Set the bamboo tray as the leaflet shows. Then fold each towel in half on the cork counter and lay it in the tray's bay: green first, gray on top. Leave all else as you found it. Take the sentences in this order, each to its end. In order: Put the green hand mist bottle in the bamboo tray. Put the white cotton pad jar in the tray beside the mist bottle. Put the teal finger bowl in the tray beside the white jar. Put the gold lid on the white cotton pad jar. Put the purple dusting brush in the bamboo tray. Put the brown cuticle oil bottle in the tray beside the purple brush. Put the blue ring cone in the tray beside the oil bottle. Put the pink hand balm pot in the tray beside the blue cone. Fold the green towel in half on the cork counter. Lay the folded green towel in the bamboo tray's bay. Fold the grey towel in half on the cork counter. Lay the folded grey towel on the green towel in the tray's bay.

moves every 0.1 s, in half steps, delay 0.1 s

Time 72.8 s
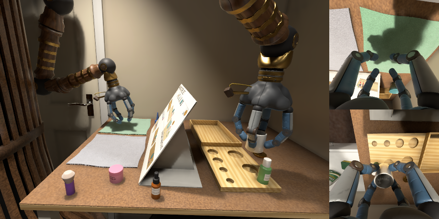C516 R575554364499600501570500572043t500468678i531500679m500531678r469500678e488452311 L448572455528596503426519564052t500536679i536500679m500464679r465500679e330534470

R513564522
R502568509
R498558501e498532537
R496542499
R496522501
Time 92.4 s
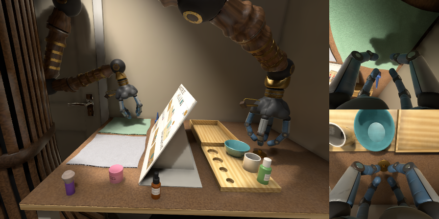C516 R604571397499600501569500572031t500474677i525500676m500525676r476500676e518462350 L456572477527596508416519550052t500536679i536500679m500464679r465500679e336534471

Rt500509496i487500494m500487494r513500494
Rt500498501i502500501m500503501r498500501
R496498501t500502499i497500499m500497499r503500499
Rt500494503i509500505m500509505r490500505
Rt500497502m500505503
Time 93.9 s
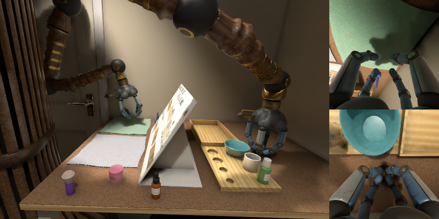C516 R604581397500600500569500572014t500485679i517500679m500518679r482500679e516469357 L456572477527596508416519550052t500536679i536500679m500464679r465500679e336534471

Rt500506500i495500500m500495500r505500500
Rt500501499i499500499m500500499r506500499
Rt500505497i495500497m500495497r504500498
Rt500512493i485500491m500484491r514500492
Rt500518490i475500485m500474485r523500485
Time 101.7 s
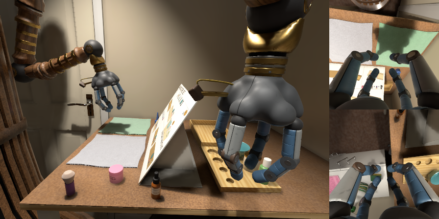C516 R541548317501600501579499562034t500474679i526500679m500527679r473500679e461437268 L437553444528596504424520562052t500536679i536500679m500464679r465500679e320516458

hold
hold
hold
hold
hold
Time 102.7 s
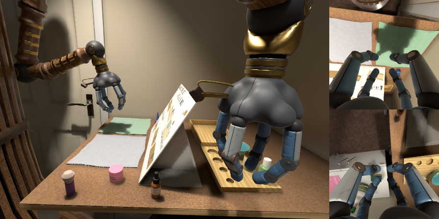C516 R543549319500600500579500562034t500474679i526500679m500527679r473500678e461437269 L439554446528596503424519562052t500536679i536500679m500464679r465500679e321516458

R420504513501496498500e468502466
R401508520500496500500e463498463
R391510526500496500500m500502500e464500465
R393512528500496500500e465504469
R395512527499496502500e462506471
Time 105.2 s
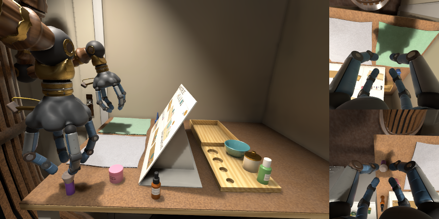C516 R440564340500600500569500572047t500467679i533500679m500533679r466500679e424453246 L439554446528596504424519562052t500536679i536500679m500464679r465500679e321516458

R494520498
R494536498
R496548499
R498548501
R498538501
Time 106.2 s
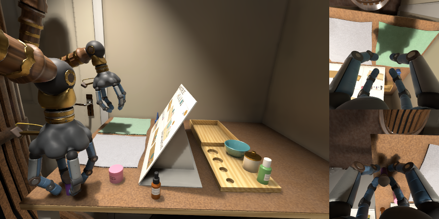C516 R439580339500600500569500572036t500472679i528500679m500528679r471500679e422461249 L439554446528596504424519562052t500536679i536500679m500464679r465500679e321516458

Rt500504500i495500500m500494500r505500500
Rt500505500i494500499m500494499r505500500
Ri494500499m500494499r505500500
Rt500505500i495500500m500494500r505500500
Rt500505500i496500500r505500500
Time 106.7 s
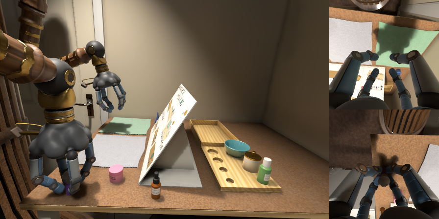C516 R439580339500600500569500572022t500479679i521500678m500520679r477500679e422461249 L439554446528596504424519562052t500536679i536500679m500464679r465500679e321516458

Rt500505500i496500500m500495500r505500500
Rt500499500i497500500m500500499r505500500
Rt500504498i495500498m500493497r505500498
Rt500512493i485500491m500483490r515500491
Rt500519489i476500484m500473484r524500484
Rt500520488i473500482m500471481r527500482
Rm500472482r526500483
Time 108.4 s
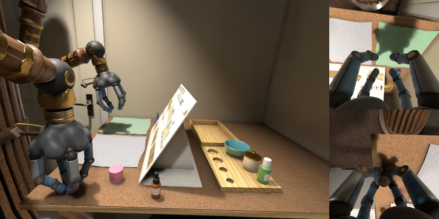C516 R439580339500600500569500572015t500482678i517500678m500517679r482500678e422461249 L439554446528596504424519562052t500536679i536500679m500464679r465500679e321516458

R531442492500498500500
R560444486500496500500
R586464480500494500500
R600488478500494500500
R602498476500494500500
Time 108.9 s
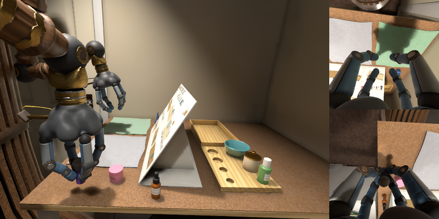C516 R452568336500600500567500574015t500482678i517500678m500517679r482500678e428450247 L439554446528596504424519562052t500536679i536500679m500464679r465500679e321516458

R600498476500494500500
R601498474501494498500
R600498476501494498500e543474518
R600496476501494498500
R604496477501494498500
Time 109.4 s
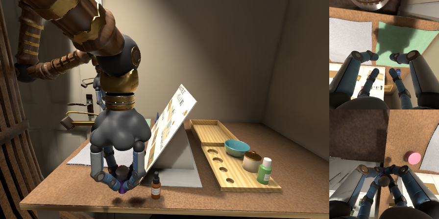C516 R481568329499600500563500578015t500482678i517500678m500517679r482500678e440442251 L439554446528596504424519562052t500536679i536500679m500464679r465500679e321516458

R603498479501494498500
R602498483499494498500e546494536
R602498491499494498500e547498540
R604498500501494498500e549506547
R603496510501492498500e553512556
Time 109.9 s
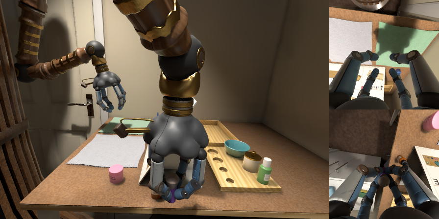C516 R510568324499600500558500582015t500482678i517500678m500517679r482500678e452440260 L439554446528596504424519562052t500536679i536500679m500464679r465500679e321516458

R600496522499492498500e555514565
R593498540499494498500e556518574
R586498555499494498500e556518582
R578496571499494498500e554518590
R567498581499494498500e550518595
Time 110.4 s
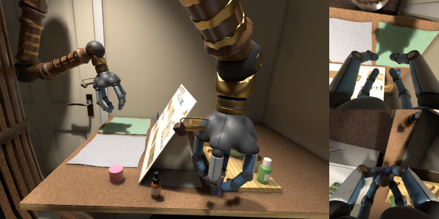C516 R538568332499600500552500585015t500482678i517500678m500517679r482500678e467443279 L439554446528596504424519562052t500536679i536500679m500464679r465500679e320516458

R559506579499494498500e544522595
R551514570499494498500e534526593
R533524546e518528571
R515526521e508524546
R502518507
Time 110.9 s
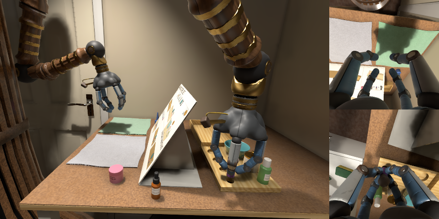C516 R554571351499600500548501588015t500482678i517500678m500517679r482500678e477449303 L439554446528596504424519562052t500536679i536500679m500464679r465500679e320516458

R498504501
hold
hold
hold
R498500501
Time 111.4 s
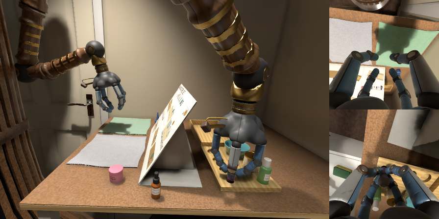C516 R554574351500600500548500588015t500482678i517500678m500517679r482500678e477451305 L439554446528596504424519562052t500536679i536500679m500464679r465500679e320516458

R496502501
R496504501
R496506499
R496508501
R497508503
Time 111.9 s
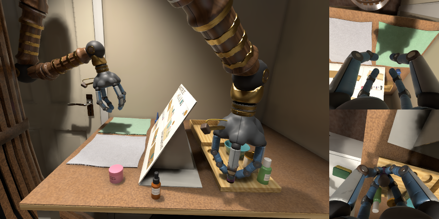C516 R554575351500600500548500588015t500482678i517500678m500517679r482500678e477452305 L439554446528596504424519562052t500536679i536500679m500464679r465500679e320516458

R497506503
R498506501
R498506501
R498506501
R498502501
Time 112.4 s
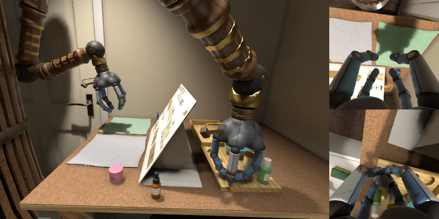C516 R554578351500600500548500588015t500482678i517500678m500517679r482500678e476454307 L439554446528596504424519562052t500536679i536500679m500464679r465500679e320516458

hold
hold
R498498501500498500500t500514492i480500488m501479488r520500488
Rt500505497i493500496m500492496r507500496
Rt500499500i501500500m500501500r499500500
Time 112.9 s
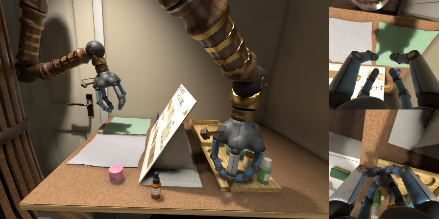C516 R554579351499600500547500588017t500481679i518500679m500517679r481500679e476454307 L439554446528596503424519562052t500536679i536500679m500464679r465500679e320516458

Rt500499500i501500500m500501500r499500500
Rt500498500i501500500m500502500r498500500
Ri502500499m500502499
Rt500495499i506500499m500507499r495500499
Rt500491500i512500500m500511500r490500500
Ri509500501r492500500
Rm500506501r494500501
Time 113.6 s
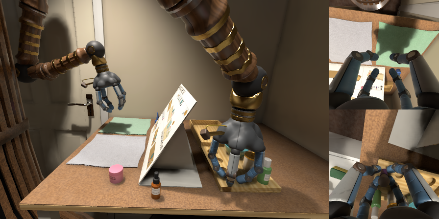C516 R554579351499600500547500588034t500473679i527500678m500526679r474500678e476455307 L439554446528596504424519562052t500536679i536500679m500464679r465500679e320516458

R498492501m500502500
R496474501
R496452501
R498426499e507454473
R491416493502500501500t500501499i498500499m500498499r502500499e506446462
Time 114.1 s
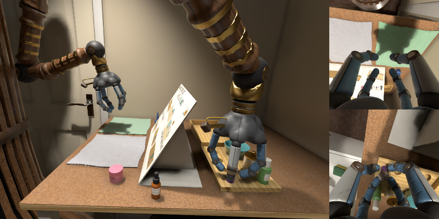C516 R554572351500600500547500588040t500470679i529500679m500530679r470500679e476451304 L439554446528596503424519562052t500536679i536500679m500464679r465500679e320516458

R471432469505506504500t500501500i500501500m500499500r501500500e487458436
R447460446510512507500e465480416
R434482430512514508500e452496410
R427496426514514510500e443506414
R419502434513516512500e438512418
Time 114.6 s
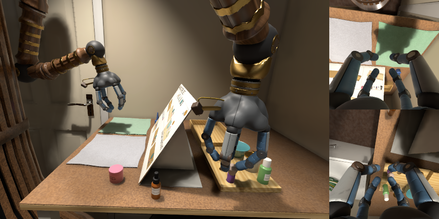C516 R543559339497600507555496584038t500471679i529500679m500529679r471500679e470441283 L439554446528596503424520562052t500536679i536500679m500464679r465500679e320516458

R413504447513516512500e432512423
R406506466515516513500e434514432
R401504483515514513500e434516440
R402506500512512510500e443516453
R408508510510508509500
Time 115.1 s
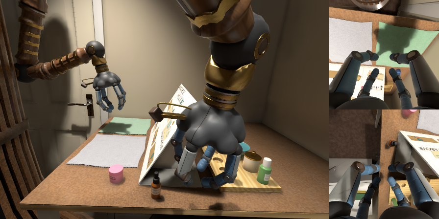C516 R516561329489597522568491573038t500471679i529500679m500529679r471500679e449444258 L439554446528596503424519562052t500536679i536500679m500464679r465500679e320516458

R419508517506506508500
R430506520503504505500
R447504520e482506489
R462504516r499500500e491500493
R479502509
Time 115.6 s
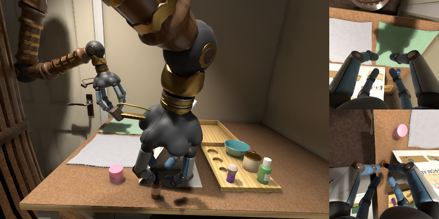C516 R500562333487596525570491571038t500471679i529500679m500529679r471500679e441446253 L439554446528596503424519562052t500536679i536500679m500464679r465500679e321516458

R493498504502500501500
hold
hold
R499518510
R499536518
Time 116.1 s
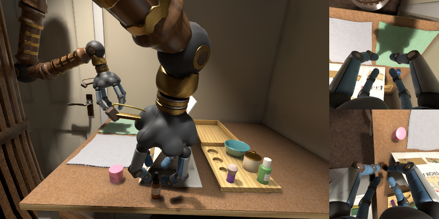C516 R498563333487596526570491571038t500471679i529500679m500529679r470500679e440446252 L439554446528596504424519562052t500536679i536500679m500464679r465500679e321516458

R498544520
R497544518
R496538513e511522520
R498530508t500503500i498500500m500497500r503500500
R497524503t500505500i496500500m500495500r505500500
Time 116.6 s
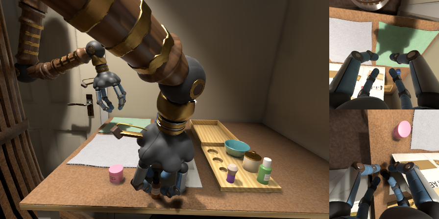C516 R498575338486596526570491571038t500471679i529500679m500529679r470500679e442454258 L439554446528596504424519562052t500536679i536500679m500464679r465500679e321516458

R498522501t500505500i495500500
R498512501t500505500i495500500m500495500r505500500
R497502503t500505500i495500500m500495500r505500500
Rt500505500i495500500m500495500r505500500
Rt500505500i495500500m500495500r505500500
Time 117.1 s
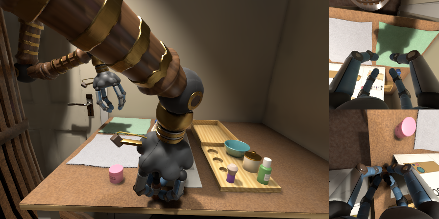C516 R498579338486596526570491571023t500479679i523500679m500522679r478500679e442457260 L439554446528596504424519562052t500536679i536500679m500464679r465500679e320516458

Rt500500499i500499500m500500499r506500500
Rt500507496i489500494m500489494r510500495
Rt500514492i479500488m500479488r520500488
Rt500515492i478500488m500479488r520500487
R498496501i480500489m500481489r518500488
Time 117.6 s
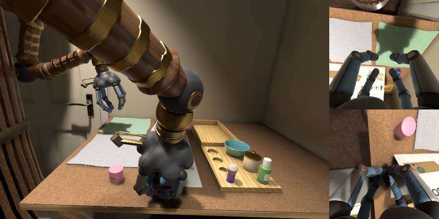C516 R498579338486596526570491571020t500481679i521500679m500520678r481500679e442457259 L439554446528596504424519562052t500536679i536500679m500464679r465500679e321516458

R498478499t500513493r518500489
R500460494m500481490
R504448478i481500490
R511442460e496460476
R536442454t500514492i480500488m500480489r519500488
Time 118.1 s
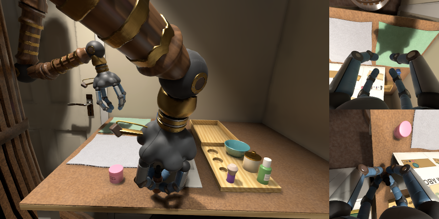C516 R499570334487596526570491571020t500481679i521500678m500520678r480500679e441453256 L439554446528596503424519562052t500536679i536500679m500464679r465500679e320516458

R566444458t500516491i477500487m501477487r522500487
R587456477t500515492i479500488m501479488r520500488
R601468497t500514492i480500489m501480489e562490546
R603476516498500499500t500516491i478500487m501477487r522500486e571490559
R602478528495500496500e572496568
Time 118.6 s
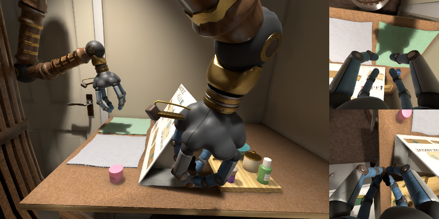C516 R521558327486595526570491571019t500481678i521500678m500520678r481500678e449445259 L439554446528596504424519562052t500536679i536500679m500464679r465500679e321516458

R595482539495498496500t500518490i475500485m501475485r525500484e570500576
R592484549495498495500t500518489i474500484m501474484r526500484e570500584
R587488560493500494500e566500591
R578492569493500494500e563502596
R555498586495500495500e551504591
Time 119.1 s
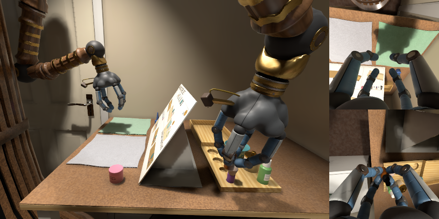C516 R548555340488597522569492572019t500481678i521500678m500520678r481500678e468445281 L439554446528596504424519562052t500536679i536500679m500464679r465500679e320516458

R533504598497500495500e539508584
R513518597e529516575
R500532581e519524566
R495552548499500498500e507534556
R495564517e501542550
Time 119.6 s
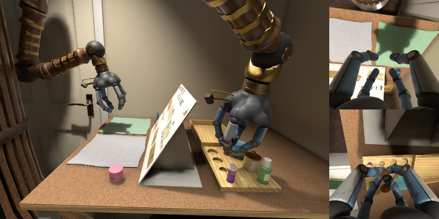C516 R555560363489597521569492572019t500481678i521500678m500520678r481500678e477448302 L439554446528596503424519562052t500536679i536500679m500464679r465500679e320516458

R497560503e497538541
R496544501
R496522501
Rt500516491i477500487m501477487r523499486
Rt500514493i480500489m501480489r520499488
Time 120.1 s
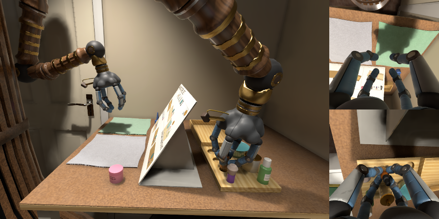C516 R554573364490597521569492572019t500481678i521500678m500520678r481500678e477456311 L439554446528596504424519562052t500536679i536500679m500464679r465500679e320516458

Rt500513493i481500490m501482490r518499489
hold
hold
R498498501498500499500
R498502501494500498500
R496504501
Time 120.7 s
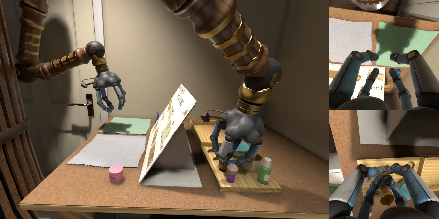C516 R554573364490597520569492572020t500481679i521500678m500520678r481500678e477456311 L439554446528596504424519562052t500536679i536500679m500464679r465500679e320516458

R495506503
R496508501
R496508501
R498506501
R498506501
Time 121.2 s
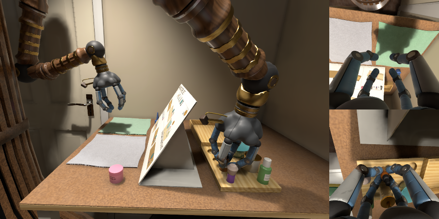C516 R554575364491598518569493572020t500481679i521500678m500520678r481500678e477457312 L439554446528596503424519562052t500536679i536500679m500464679r465500679e320516458

R496508501
R496508501
R498504501
R498500501
hold
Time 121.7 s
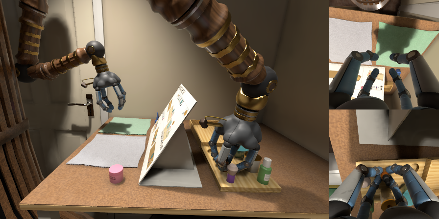C516 R554578364490598518569493572020t500481679i521500678m500520678r481500678e476458314 L439554446528596503424519562052t500536679i536500679m500464679r465500679e320516458

hold
hold
R498498501498498499500t500510494i486501492m501486493r514500492
Rt500503499i495500498m500495498r505500498
R498496501500498500500t500499500i501500500m500501500r499500500
Rt500499500i501500500m500501500r499500500
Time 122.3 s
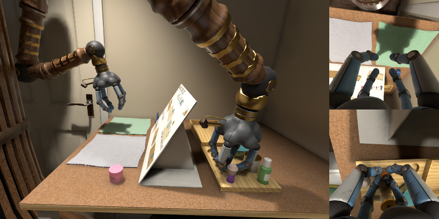C516 R554578364490598517568494573021t500480679i521500679m500521679r480500679e477458315 L439554446528596503424519562052t500536679i536500679m500464679r465500679e320516458

R496498501t500498499i502500499m500502499r498500499
Rt500498499i502500499m500502499r498500499
Rt500495500i505500500m500505500r495500500
hold
Ri502500501m500503501
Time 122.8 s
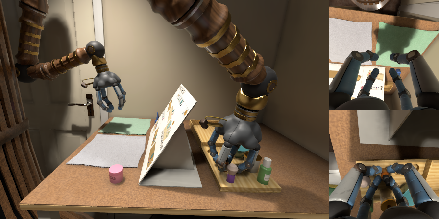C516 R554578364490598518568494573030t500476678i526500678m500525678r476500678e477458315 L439554446528596503424519562052t500536679i536500679m500464679r465500679e320516458

hold
hold
R496496501
hold
hold
hold
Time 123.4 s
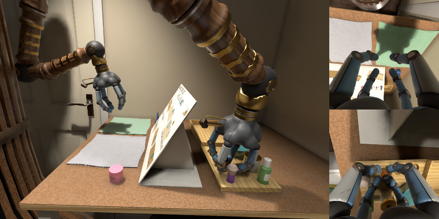C516 R554577364490598518568494573034t500474679i527500679m500527679r474500679e477458314 L439554446528596503424519562052t500536679i536500679m500464679r465500679e320516458

R498476499
R500450500
R505424504e516456480
R509410513498500501500t500501500i499500500m500499500r501500500e519446491
R516412533495500505500e526450526
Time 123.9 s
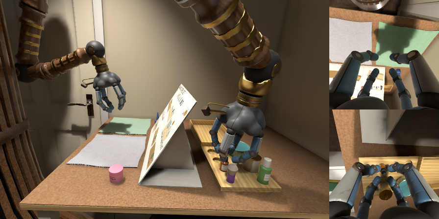C516 R555565365491598517568494573034t500474679i527500679m500527679r474500679e478452309 L439554446528596503424519562052t500536679i536500679m500464679r465500679e320516458

R515420558492500506500
R497424572493500504500
R476424572
R465422567498500499500e514452502
R461420564498500499500e512450503
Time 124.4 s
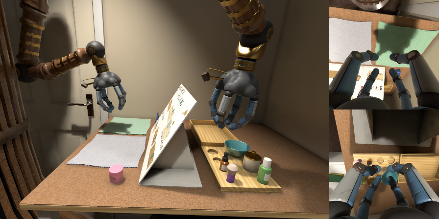C516 R553542382489599512568499573032t500475679i526500679m500526679r474500679e484436313 L439554446528596503424519562052t500536679i536500679m500464679r465500679e320516458

R461422564e513456512
R461426566499500502500e510462515
R460426570498500501500e509462519
R460428570498500499500e512458524
R457432573498500499500e512458530
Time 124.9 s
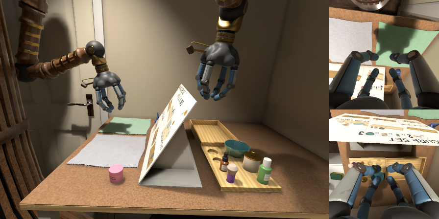C516 R543521400490599510568500573032t500475679i526500679m500526679r474500679e487423315 L439554446528596503424519562052t500536679i536500679m500464679r465500679e320516458

R452436576496500499500e509464534
R446446576497500497500e511468543
R443456580497500495500e510470546 Le504498499
R438470582495500495500e508476552
R433482583494500492500e508480560
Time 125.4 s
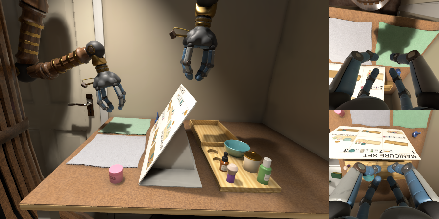C516 R528508421494600506569500573032t500475679i526500679m500526679r474500679e489413326 L439554446528596503424519562052t500536679i536500679m500464679r465500679e320516458

R431496583494500490500e508486569
R430512580493500490500e505496572
R431526576492500492500e501506579
R436536574494500492500e498512581
R441550571496500493500
